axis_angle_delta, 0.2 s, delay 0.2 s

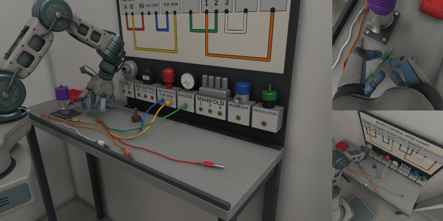R 500 296 33, -24 44 -86, 95 -8 -31, 34, tips 0 -33 157, 2 0 151, 0 20 124, -21 0 124. Base. Camera 60 -771 431, 57 74 -36, 78 -63 -5

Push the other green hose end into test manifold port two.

position: 0.2 0.6 -2.2; rotation: -0.05 0.02 -1.00 0.8; gripper: 3.5; thumb: 0.0 0.0 0.1; index: -0.1 0.0 0.0; middle: 0.0 0.1 0.1; ring: 0.0 0.0 -0.1
